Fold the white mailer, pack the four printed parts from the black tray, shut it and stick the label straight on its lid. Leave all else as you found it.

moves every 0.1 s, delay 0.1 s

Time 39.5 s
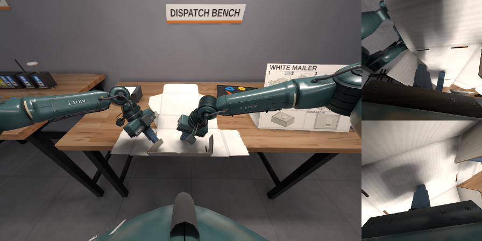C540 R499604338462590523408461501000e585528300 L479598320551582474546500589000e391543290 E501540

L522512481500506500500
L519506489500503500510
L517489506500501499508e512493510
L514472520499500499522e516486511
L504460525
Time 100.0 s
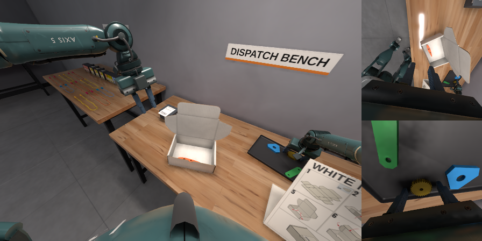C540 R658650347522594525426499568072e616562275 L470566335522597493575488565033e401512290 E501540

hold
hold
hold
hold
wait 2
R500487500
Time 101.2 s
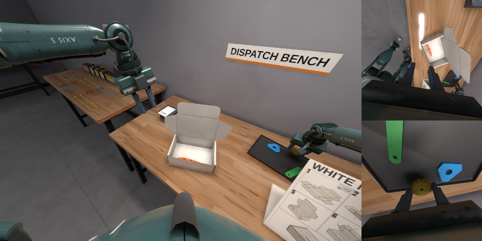C540 R651634346522594526424500565049e624547266 L470566335522597492575488565033e401512290 E501540

R452475494500492500500
R448482493499492500500
R445489493500492500500
R444494493500492501500
R444498493500492501500
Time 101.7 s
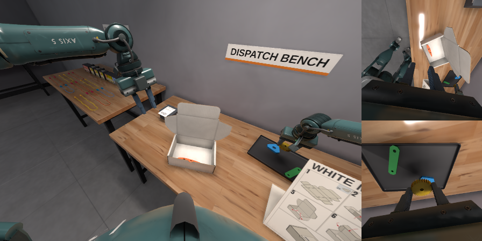C540 R622624342518594529415500553049e628542259 L470566335522597492575488565033e401512290 E501540

R444498493500491500500
R444498493500491500500e495496510
R444498493500492501500e492495516
R444498492499492501500
R445498492500491500500
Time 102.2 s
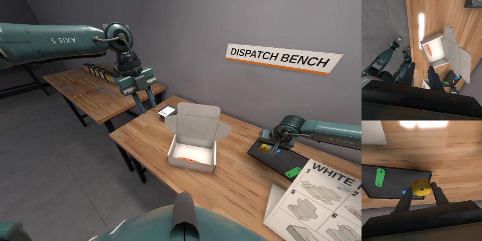C540 R592622338513594531408499540049e625539265 L470566335522597493575488565033e401512289 E501540

R444498492500491500500
R445498493500492500500
R444497494500492500500e481497528
R444498495500492500500e476496531
R445499502500494500500
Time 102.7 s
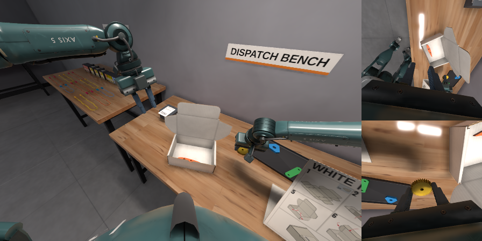C540 R566622334509594533404500527049e615539279 L470566335522597493575488565033e401512290 E501540

R446499509500496500500
R447499517
R448500521
R449501523
R452504522
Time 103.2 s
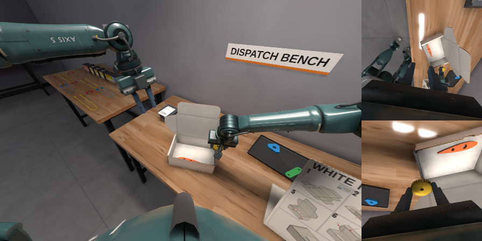C540 R535621342507594533402500522049e594540297 L470566335522597493575488565033e401512289 E501540

R462519521e460513519 Le500499500
R475534520e467522513
R489547517e476528507
R498551514
R503546510 L500500500
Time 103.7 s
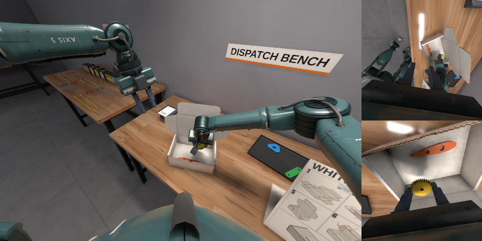C540 R523636351507594532403500522049e577552303 L470566335522597493575488565033e401512289 E501540

R504537507
R503522504
R501510501501499500510
R500502500500499500509
R500501500500500500500
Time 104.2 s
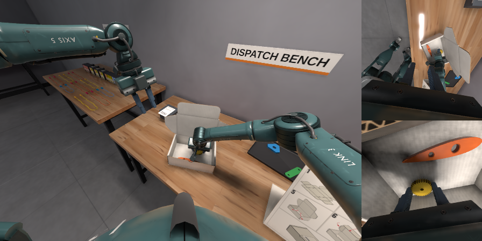C540 R523650354507594533402500521058e575559303 L470566335522597493575488565033e401512290 E501540

hold
hold
hold
R500478494
R500455488
R500444483
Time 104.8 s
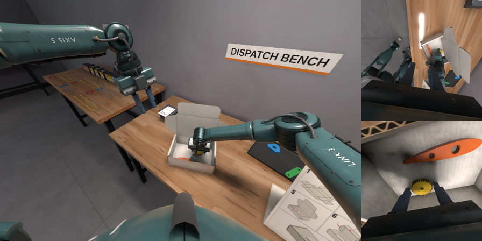C540 R523641351507594533402499522058e578553302 L470566335522597492575488565033e401512289 E501540

R503449478
R518460477
R535473477
R548486478
R553494480
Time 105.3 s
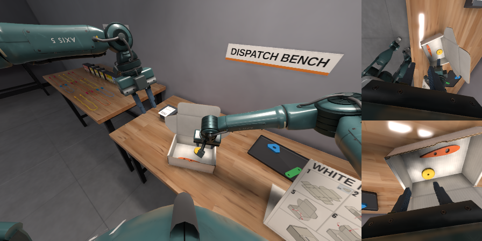C540 R536623340507594534402499522058e596541296 L470566335522597493575488565033e401512289 E501540

R555498483499501500500e544491468
R555499486499501500503
R555501494499502500500
R556504501499504500506
R556505508498506500500
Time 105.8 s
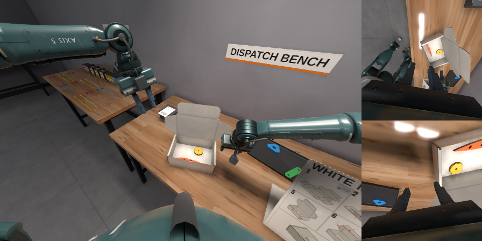C540 R562623335507594533403499524064e616539278 L470566335522597493575488565033e401512290 E501540

R555506512498506500503
R554505515499506500500
R555504515499506500503
R554502517499506500500
R553502519499505500503e502499496
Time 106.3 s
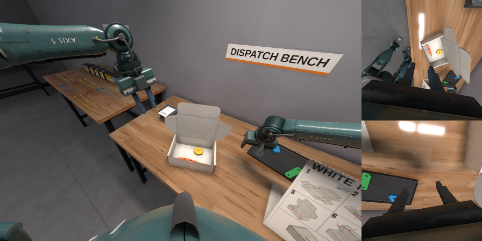C540 R594625343510595529406499535070e623541269 L470566335522597493575488565033e401512290 E501540

R553502520499505500500
R552502520499505500503
R551508520499505500500
R550514521499505500503
R549519521499505500500
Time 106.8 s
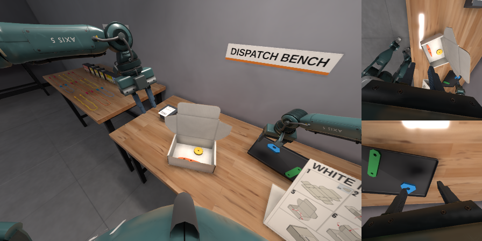C540 R618627353512596527409500542079e621544272 L470566335522597493575488565033e401512290 E501540

R546522520500505500500
R538521517500504500500
R528516513
R514508508500501499500
R505503503
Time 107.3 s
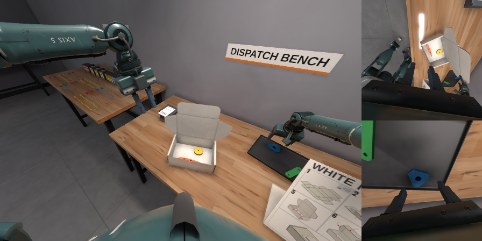C540 R639637361514596525413500549079e612555281 L470566335522597493575488565033e401512289 E501540

hold
hold
hold
R499513499502500499503
R499526499503500498500
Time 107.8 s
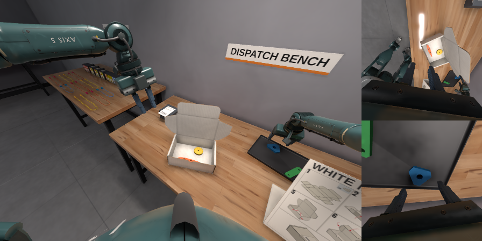C540 R639639362515595526413500549082e612556281 L470566335522597493575488565033e401512290 E501540

R499531499
R499526500
R499516500
R500507500
hold
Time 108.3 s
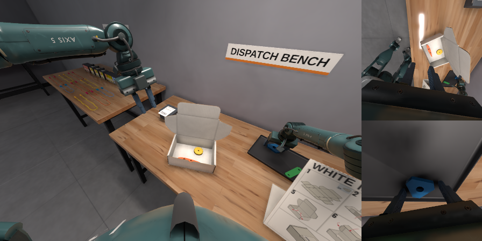C540 R638650361516595527413501549082e608563283 L470566335522597493575488565033e401512289 E501540

hold
R500500500500500500473
hold
hold
hold
hold
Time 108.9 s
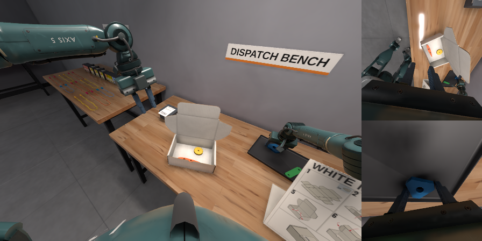C540 R638650361516595527413501549062e608563283 L470566335522597493575488565033e401512289 E501540

hold
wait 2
R500487500
R499474499
R489464495500499500500
R476463488500497500500e525460481
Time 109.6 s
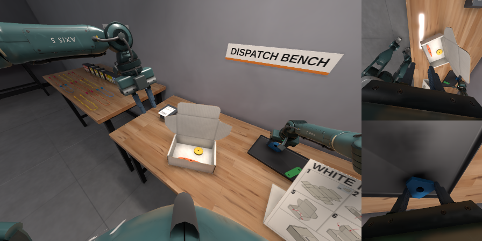C540 R637641361516595528412501548061e613555280 L470566335522597493575488565033e401512289 E501540

R465465484500496500500e523463477
R459470481500496500500e519471477
R454475480500495500500
R451481480499495501500
R449488480499495501500
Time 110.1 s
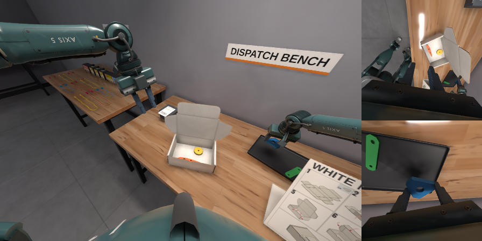C540 R618627352514594530409501542061e623541269 L470566335522597492575488565033e401512289 E501540

R447495480500495500500
R446499480500495500500
R446499481500495500500e495496508
R446498483500495500500e493495511
R446497484500495500500e491496514
